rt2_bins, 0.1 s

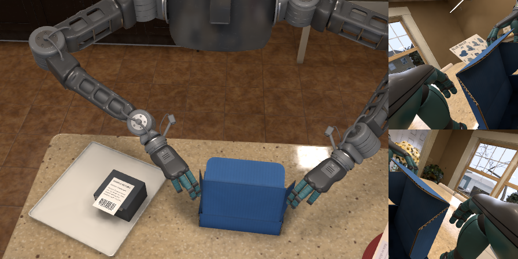R 555 -59 180, 24 38 -89, 76 50 42, 57, tips 14 11 124, 24 83 125, 6 83 125, -10 40 66. L 566 239 181, 21 -40 -89, -70 58 -42, 57, tips 15 -11 124, 24 -83 126, 7 -83 125, -10 -40 66. Base. Camera 1222 31 1150, -67 -7 -74, -8 100 -2

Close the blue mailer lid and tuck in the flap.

0 125 138 128 128 128 128 103 128 128 128 128 128 128 128 128 128 128 128 128 125 119 128 128 128 128 102 128 128 128 128 128 128 128 128 128 128 128 128 128 128 128
